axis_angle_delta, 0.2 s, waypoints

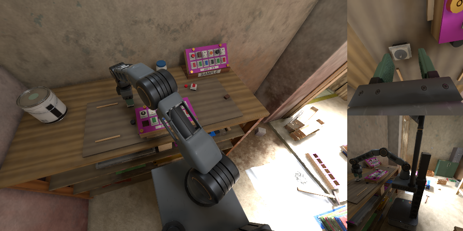R 597 230 82, -1 0 -100, -100 2 1, 51. Base. Camera 10 146 677, 55 -17 -82, -30 -96 0

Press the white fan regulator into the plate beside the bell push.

position: 1.1 1.0 -1.1; rotation: 0.51 -0.86 0.05 0.5
base: 0.0 0.0 0.0
